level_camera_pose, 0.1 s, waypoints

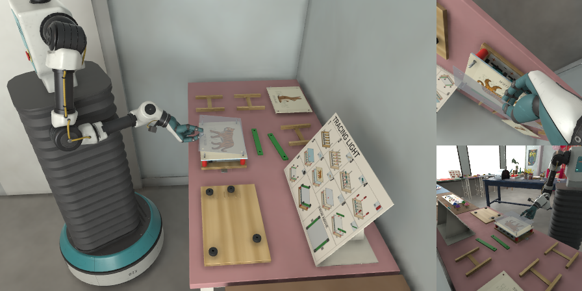R -67 810 1105, 100 -8 4, 8 100 -4, 0, tips 15 40 123, 23 53 124, 6 53 124, -10 43 56, -22 41 51. Base. Camera 906, 0 62 78, 100 -1 0
R483703526600492504508600496000t500500500i500500500m500500500r500500500l500500500 B500500500

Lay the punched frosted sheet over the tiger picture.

R483704527599488508512599498000t500506498i499497499m500498498l501499501
